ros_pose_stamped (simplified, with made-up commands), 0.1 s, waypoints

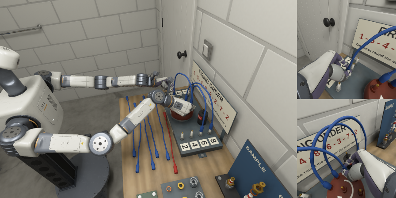R 856 -165 962, 63 41 -66, 54 -84 -1, 1, tips 18 36 123, 17 59 125, 6 45 63, -10 43 56, -22 42 50. L 829 32 930, 58 -45 -68, -65 -75 -6, 0, tips 19 -37 124, 16 -59 125, 7 -45 63, -10 -43 56, -22 -42 51. Base. Camera 546 -713 1580, 11 74 -67, 97 -24 -10
right_pose: {position: {x: 0.8559, y: -0.1647, z: 0.9620}, orientation: {x: -0.876, y: -0.252, z: -0.394, w: 0.122}}
right_gripper: {position: 0.0006}
right_thumb: {thumb_x: 0.0177, thumb_y: 0.0363, thumb_z: 0.1235}
right_index: {index_x: 0.0171, index_y: 0.0589, index_z: 0.1247}
right_middle: {middle_x: 0.0064, middle_y: 0.0449, middle_z: 0.0626}
right_ring: {ring_x: -0.0099, ring_y: 0.0426, ring_z: 0.0557}
right_little: {little_x: -0.0219, little_y: 0.0417, little_z: 0.0505}
left_pose: {position: {x: 0.8285, y: 0.0320, z: 0.9301}, orientation: {x: 0.854, y: -0.332, z: 0.383, w: 0.115}}
left_gripper: {position: 0.0005}
left_thumb: {thumb_x: 0.0185, thumb_y: -0.0369, thumb_z: 0.1237}
left_index: {index_x: 0.0161, index_y: -0.0595, index_z: 0.1253}
left_middle: {middle_x: 0.0069, middle_y: -0.0453, middle_z: 0.0630}
left_ring: {ring_x: -0.0105, ring_y: -0.0432, ring_z: 0.0559}
left_little: {little_x: -0.0220, little_y: -0.0418, little_z: 0.0508}
base: {forward: 0.0000, left: 0.0000, turn_left: 0.000}

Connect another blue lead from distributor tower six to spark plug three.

right_pose: {position: {x: 0.8608, y: -0.1644, z: 0.9438}, orientation: {x: -0.885, y: -0.235, z: -0.385, w: 0.118}}
right_gripper: {position: 0.0000}
right_thumb: {thumb_x: 0.0207, thumb_y: 0.0710, thumb_z: 0.1055}
right_index: {index_x: 0.0228, index_y: 0.0247, index_z: 0.1055}
right_middle: {middle_x: 0.0063, middle_y: 0.0443, middle_z: 0.0629}
right_ring: {ring_x: -0.0102, ring_y: 0.0423, ring_z: 0.0560}
right_little: {little_x: -0.0208, little_y: 0.0400, little_z: 0.0519}
left_pose: {position: {x: 0.8328, y: 0.0309, z: 0.9129}, orientation: {x: 0.865, y: -0.318, z: 0.371, w: 0.113}}
left_gripper: {position: 0.0006}
left_thumb: {thumb_x: 0.0210, thumb_y: -0.0719, thumb_z: 0.1050}
left_index: {index_x: 0.0237, index_y: -0.0238, index_z: 0.1052}
left_middle: {middle_x: 0.0068, middle_y: -0.0454, middle_z: 0.0630}
left_ring: {ring_x: -0.0107, ring_y: -0.0435, ring_z: 0.0558}
left_little: {little_x: -0.0211, little_y: -0.0405, little_z: 0.0521}
base: {forward: 0.0000, left: -0.0005, turn_left: 0.000}
